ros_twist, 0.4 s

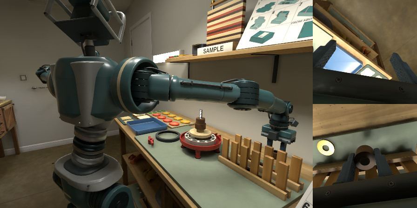R 485 -602 90, 1 0 -100, -44 -90 0, 36. L 302 358 353, 0 0 -100, 0 100 0, 110. Base. Camera -351 -561 461, 80 56 -20, 57 -82 -2

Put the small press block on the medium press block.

right_twist: {linear: {x: 0.043, y: 0.198, z: 0.190}, angular: {x: 0.00, y: 0.02, z: 0.88}}
right_gripper: {position: 0.000}
left_twist: {linear: {x: 0.000, y: 0.000, z: 0.000}, angular: {x: 0.00, y: 0.00, z: 0.00}}
left_gripper: {position: 0.110}
cmd_vel: {linear: {x: 0.000, y: 0.000}, angular: {z: 0.000}}
